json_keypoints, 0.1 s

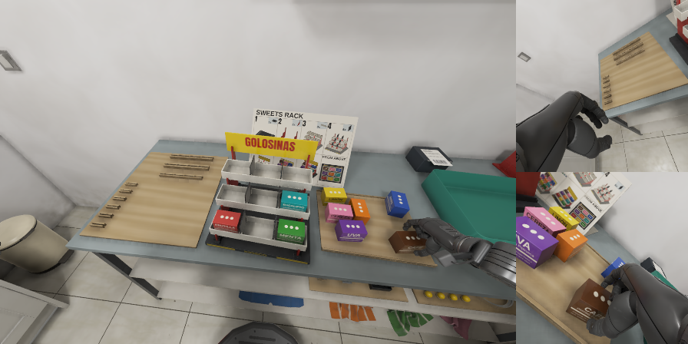R 410 -442 59, 21 2 -98, 97 8 21, 39, tips 15 9 124, 15 84 126, 6 44 74, -10 40 66, -21 39 59. L 167 479 292, 0 0 -100, -96 -29 0, 18, tips 13 -29 124, 21 -62 125, 4 -62 125, -10 -40 66, -22 -39 60. Base. Camera 84 7 610, 73 7 -68, 9 -100 0
{"right": {"points": [385.3, -444.9, 176.0, 381.1, -444.6, 52.5, 438.9, -439.6, 64.7], "thumb": [14.9, 9.3, 124.4], "index": [15.4, 83.7, 125.8], "middle": [6.3, 43.6, 74.2], "ring": [-10.1, 40.1, 66.1], "little": [-21.2, 38.6, 59.3]}, "left": {"points": [166.9, 478.7, 411.8, 148.3, 473.6, 291.8, 185.0, 484.7, 291.8], "thumb": [13.4, -28.9, 124.4], "index": [21.3, -62.4, 125.2], "middle": [4.4, -62.1, 125.2], "ring": [-10.0, -40.1, 66.1], "little": [-21.6, -39.2, 60.1]}, "base": [0.0, 0.0, 0.000]}

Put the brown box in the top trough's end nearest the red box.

{"right": {"points": [385.4, -444.9, 176.2, 385.0, -444.3, 53.5, 435.2, -439.9, 64.1], "thumb": [14.8, 15.2, 124.4], "index": [14.4, 79.8, 125.8], "middle": [6.2, 43.8, 73.9], "ring": [-9.8, 39.9, 66.4], "little": [-20.9, 38.6, 59.3]}, "left": {"points": [166.7, 478.7, 411.8, 148.2, 473.5, 291.8, 184.9, 484.7, 291.8], "thumb": [14.0, -28.9, 124.5], "index": [21.4, -62.4, 125.2], "middle": [4.7, -62.5, 125.2], "ring": [-9.8, -40.2, 66.6], "little": [-21.4, -39.3, 60.1]}, "base": [0.0, -0.1, 0.000]}
